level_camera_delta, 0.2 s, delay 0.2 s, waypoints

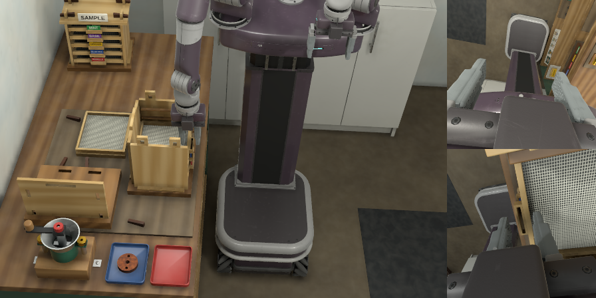R -52 1308 1286, 6 100 0, -100 6 4, 32. L 326 1044 1373, 0 100 0, -100 0 3, 94. Base. Camera 1457, 3 72 69, 100 -3 0

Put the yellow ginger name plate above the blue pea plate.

R522486506500500499500 L500500500500500500500 B500501500
